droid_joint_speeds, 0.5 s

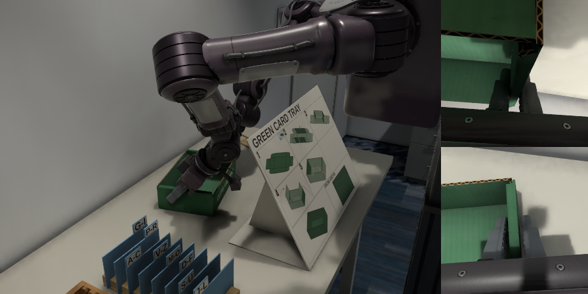R joints 81 23 -121 95 -31 -43 -42, 544 -37 33, 61 12 -78, 19 -98 0, 17. L joints 85 37 -127 109 -40 -55 -19, 503 177 44, 64 12 -76, -19 98 0, 10. Torso joints 775. Base. Camera -30 957 614, 41 -81 -42, -89 -45 -1

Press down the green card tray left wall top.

[0.00, 0.00, 0.00, -0.01, 0.00, 0.01, 0.00, 0.84, -0.08, -0.01, -0.01, -0.08, 0.14, -0.02, -0.11, 0.93, 0.000, 0.000, 0.000, 0.000]
